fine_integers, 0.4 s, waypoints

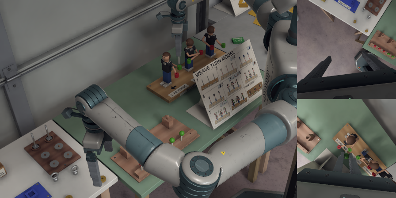R 492 -429 226, -3 2 -100, 1 -100 -2, 20. L 628 427 381, 0 0 -100, 0 -100 0, 128. Base. Camera 304 1227 1357, 16 -74 -65, -98 -17 -5
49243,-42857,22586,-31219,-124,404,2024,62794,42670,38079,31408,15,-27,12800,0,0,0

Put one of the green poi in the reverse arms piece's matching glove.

49106,-44646,22109,-31306,-489,408,1190,62813,42694,38048,31411,15,-25,12800,-1,2,-1
